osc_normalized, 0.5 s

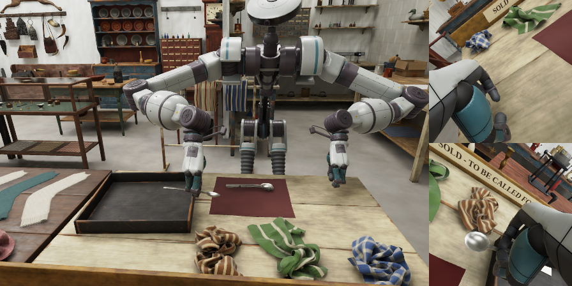R 754 -265 900, 0 0 -100, 100 -4 0, 0, tips 24 46 133, 27 68 135, 9 55 81. L 529 243 835, 0 1 -100, -100 0 0, 13, tips 24 -35 134, 26 -82 135, 8 -54 93. Base. Camera 1575 -107 1402, -93 -11 -36, -11 99 -2

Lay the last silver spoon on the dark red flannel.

[-0.429, 0.387, -0.012, 0.001, -0.004, -0.027, 0.99, 0.000, 0.000, 0.000, 0.000, 0.000, 0.000, 0.000, 0.000, 0.000, 0.000, 0.000, 0.000, 0.000, 0.000, 0.000, 0.78, 0.000, 0.000, 0.000, 0.000, 0.000, 0.000, 0.000, 0.000, 0.000, 0.000, 0.000, 0.000]
